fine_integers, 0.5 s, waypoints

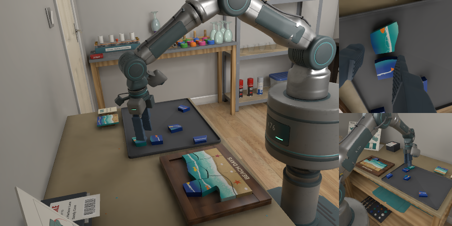R 688 -40 58, -12 -17 -98, -54 -82 21, 49. Base. Camera 856 877 515, -25 -88 -40, -95 30 -8
68799,-4005,5850,28162,-8408,-976,4920,0,0,0

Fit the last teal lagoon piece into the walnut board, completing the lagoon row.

70142,-5062,4850,28623,-6271,-558,4920,78,84,-3
